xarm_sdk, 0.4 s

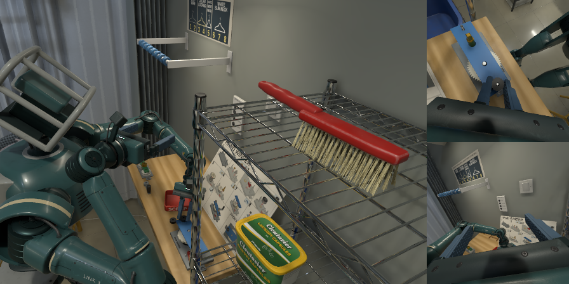R 325 -84 500, 63 77 -7, 77 -63 0, 110. L 425 52 80, -25 -47 -85, -88 48 0, 24. Base. Camera 332 -787 850, 19 86 -47, 98 -19 5
right.set_servo_cartesian([324.6, -84.1, 499.8, -179.7, -86.0, 50.4])
right.set_gripper_position(850)
left.set_servo_cartesian([424.9, 52.5, 80.1, 179.9, -32.2, -118.3])
left.set_gripper_position(183)
base.move(0.0, 0.0, 0.0)

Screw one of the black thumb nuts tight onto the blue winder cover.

right.set_servo_cartesian([325.0, -83.9, 499.5, -179.6, -86.0, 50.3])
left.set_servo_cartesian([428.7, 51.6, 81.2, 181.1, -31.9, -149.3])
left.set_gripper_position(0)
base.move(0.0, 0.1, 0.0)
